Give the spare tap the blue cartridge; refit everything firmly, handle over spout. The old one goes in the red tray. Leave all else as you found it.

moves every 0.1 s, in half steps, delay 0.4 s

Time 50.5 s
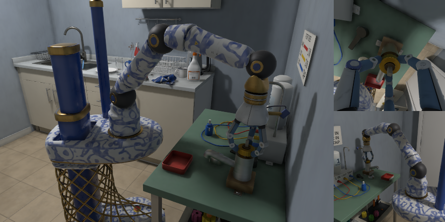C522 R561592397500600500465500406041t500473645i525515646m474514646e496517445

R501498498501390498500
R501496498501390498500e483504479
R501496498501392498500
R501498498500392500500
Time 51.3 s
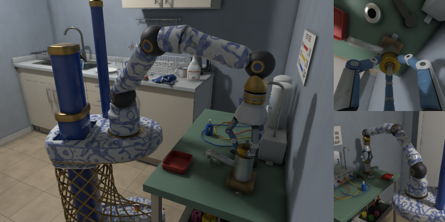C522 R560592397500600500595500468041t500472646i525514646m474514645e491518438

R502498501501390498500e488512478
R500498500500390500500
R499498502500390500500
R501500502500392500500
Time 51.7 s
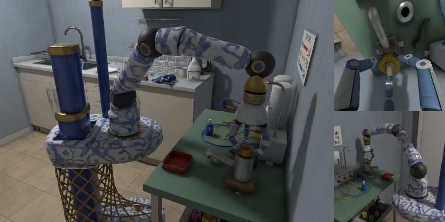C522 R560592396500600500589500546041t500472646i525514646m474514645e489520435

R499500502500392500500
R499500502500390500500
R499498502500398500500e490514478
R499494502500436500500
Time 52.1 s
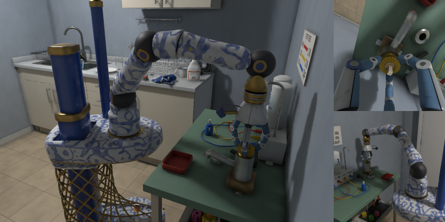C522 R561591396500600500528500596041t500473646i525514646m474514645e487522431

R499492502502476501500i463479475m538481476
R499494502
R500496500500500500500
hold
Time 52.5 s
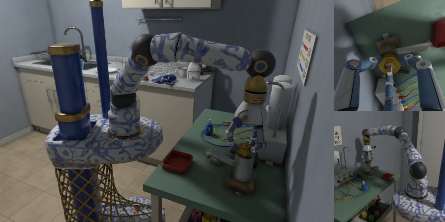C522 R561591396500600500456500590041t500473646i526514646m474514645e485525427

hold
R500478500500510500500t500533481i458477468m542478469
R498454499500520500500t500540473i452473455m548474457
R492434500500528500500t500541472i451473453m549473455
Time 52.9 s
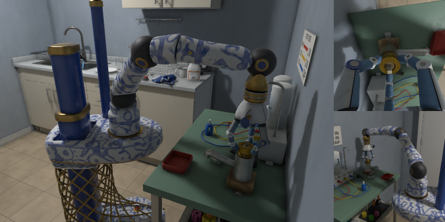C522 R561590396500600500451500587041t500473645i526514646m475515646e485525427

R482432499500534500500i451472453m549473454
R459460497500538500500
R438496491500538500500
R431528488500538500500
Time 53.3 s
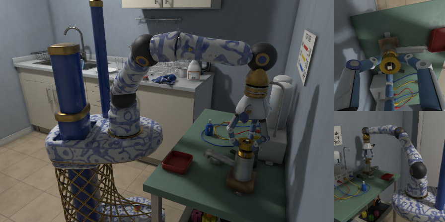C522 R560584396500600500460500592041t500474645i525515646m475515645e486523429

R434544491502538501500
R438552493501538502500
R438554491499538502500
R444560492500538500500
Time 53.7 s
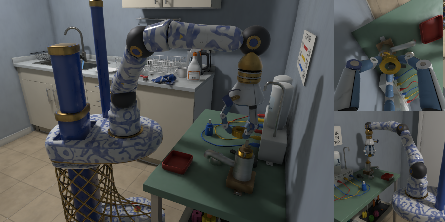C522 R551578395501600500486500599041t500474644i525515646m475515645e476516433

R450564494500538500500e473494501
R458570494500538500500
R468572495500538500500
R478576496500536500500
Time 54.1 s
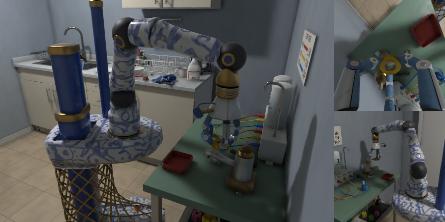C522 R537590394500600500515500599041t500474644i525515646m475515645e468511435

R484576498500536500500
R490566499500536500500
R496554501500534500500
R500540500500524500500t500539474i451472452
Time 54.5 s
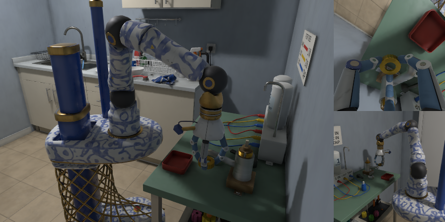C522 R529605393500600500542500591041t500474644i525515646m475515645e466512434

R500528500500514500500t500531482i458476468m542478469
R500514500t500512495i483490493m517491493
Rt500499500i500500501m500500501
Rt500499500i500501500m499500500
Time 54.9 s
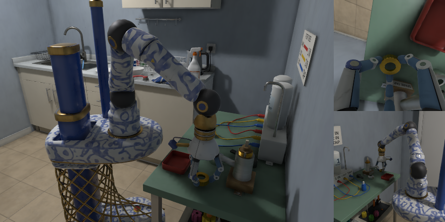C522 R527619393500600500563500577041t500474644i525515646m475515645e469515431

Rt500499500i500501500m499500500
Rt500499500i501501500m499501500
Rt500495500i505503500m496503500
Rt500490501i508505500m492504500
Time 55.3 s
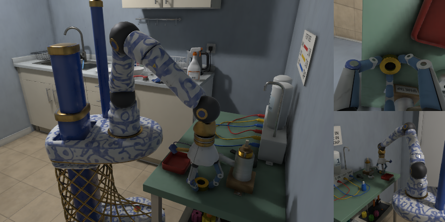C522 R527622392501600500566499575045t500472645i527516646m473516646e469516430

Rt500490501i509505500m491505500
Rt500494501i508504500m492504500
Rm494503501
Ri504502501
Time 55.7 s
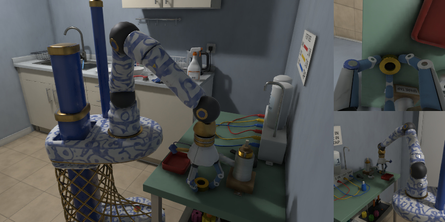C522 R527622392500600500566499575051t500468645i529517646m471517646e469516430

Rt500502500i498499500m502499500
R500500500t500511498i485492497m514492497
Rt500519495i474485492m525485492
Rt500496501i501500501m499500501
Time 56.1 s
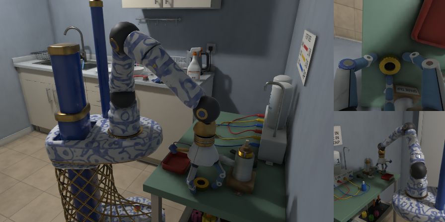C522 R527622392500600500566499575068t500460646i538522646m463521646e469516430

Ri509505503m491505503
Rt500488502i510507503m490507503
Rt500494501i505503501m495504501
R500500500t500502500i499500500m501500500
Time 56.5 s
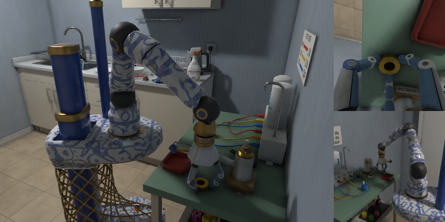C522 R527622392500600500566499575045t500469645i527515644m473515644e469516430

R500478500t500510500i492496500m508496500
R500446500t500513500i490494500m510495500
R506416502499498502500t500510497i487492496m513493496
R514398502t500502500i499499500m501499500
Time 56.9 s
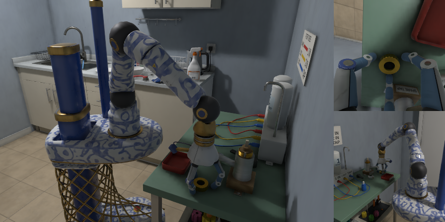C522 R527621392500600500566499575065t500459647i535520647m465520647e469515430

R524394505500498500500t500503499i496498499m503498499e495482524
R534396506500498500500t500518494i480489491m520488491
R552404507500498500500t500501500i499500500m500500501
R572414510502496501500i505503502
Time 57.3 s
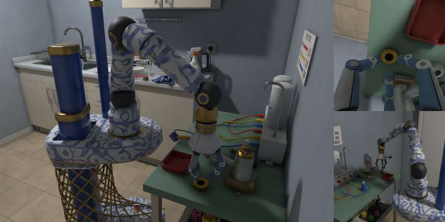C522 R529605392500600500566500576039t500471645i523513645m477514645e468511436

R586428512t500490504
R594444512500498500500
R592484514500498500500
R580530510500498500500
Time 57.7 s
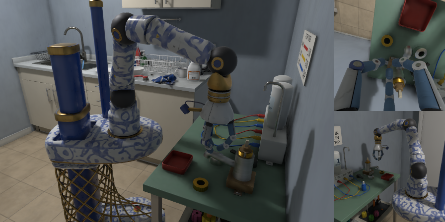C522 R539585394500600500564500577030t500475645i519511644m481511645e472510438

R553556505
R522560502t500502500i500500501m501499500
R504540501t500506500i497498501m504497500
R500518500i496498500
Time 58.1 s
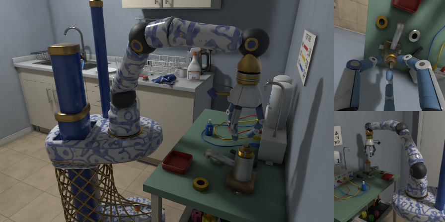C522 R558581396499600500563500578040t500471647i524514646m476514647e486519435

R500506500t500506500i495497500m504498500
R498502499500498500500t500506500i495497500m505498500
Rt500506500i495497500m505498500
Rt500506500i495497500m505497500
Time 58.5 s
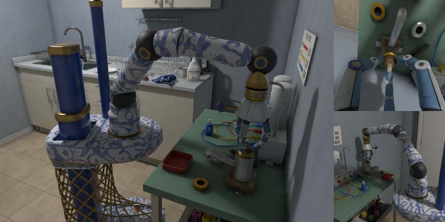C522 R561590396500600500563500578034t500476647i522513647m478512647e488521433

Rt500506500i495497500m505497500
Rt500502499i499499499m501499499
Rt500516491i481489488m519489488
Rt500532478i463478467m537478468
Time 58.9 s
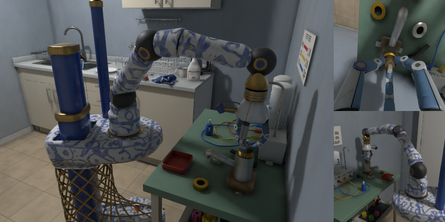C522 R561590396500600500562500578022t500482647i517510647m483510647e488521433

Rt500544462i453473443m547473444
hold
R499498502
R499486502
R499468502
R499438502
R495412505
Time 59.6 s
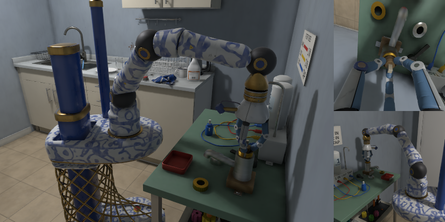C522 R561590396500600500562500578021t500483647i517510647m484510647e488521433

R471416515t500538467i453474444m544472446
R440442527500498500500t500537469e441452525
R419474537
R409498541500498500500
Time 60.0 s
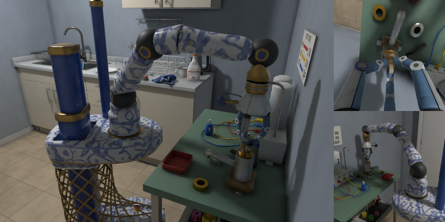C522 R560579397500600500562500578016t500487644i516508646m487511645e488519435

R409514543501496502500
R409520543
R409524543502498501500
R409530541502498501500
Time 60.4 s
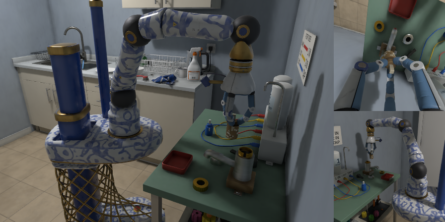C522 R545572404501600499561500579016t500487644i516508646m487511645e473507444

R416544538501498502500
R424556534501498502500
R438570528
R453580520500498500500
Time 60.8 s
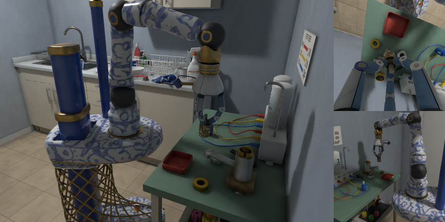C522 R526577413501600500559500580016t500487644i516508646m487511645e462498462

R469574512500496500500
R486558506
R495534503499498502500
R500514500t500537470i452475443
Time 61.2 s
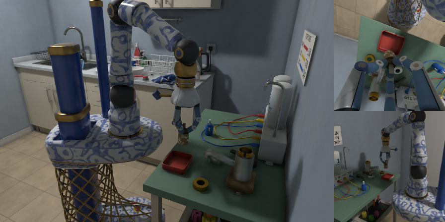C522 R513591419501600500558500581016t500487644i516508646m487511645e460496473

hold
R500498500
hold
hold
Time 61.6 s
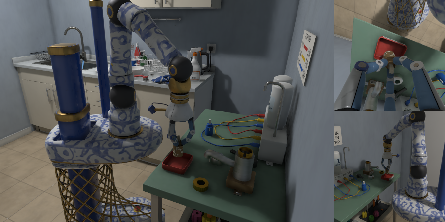C522 R511600420500600500557500582016t500487644i516509646m487511645e460496469

R502516501
R502532499
R502540499
R502538501
R500530500e498508470
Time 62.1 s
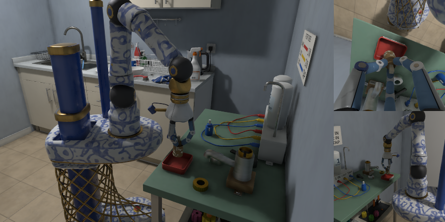C522 R511600420500600500557500582016t500487644i515509646m487511645e460496468

R500520500t500529480i458478461m539476463
R500510500t500511495i482491491m516490491
Rt500499500i500500501m500500501
Ri501501500m499501500
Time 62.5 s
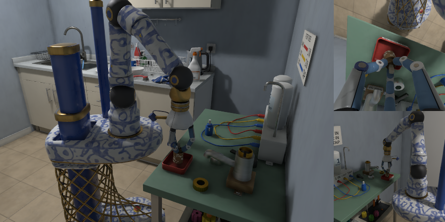C522 R511608420500600500557500582016t500487644i515509646m487511645e460498462

Rt500500499i501502500m499502500
Rt500500499i501502500m499502500
Rt500496499i505504500m496503500
Rt500489501i509506501m491505501
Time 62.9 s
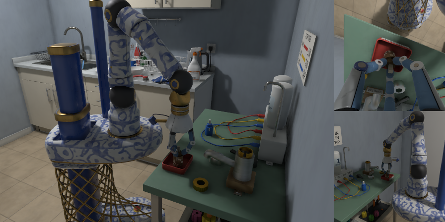C522 R511610420500600500557500582019t500484646i517508647m485510646e460498461

Rt500488501i510507501m490505501
Rt500493501m494502500
Rt500498501i502501500m498500500
Ri499499500m500499500
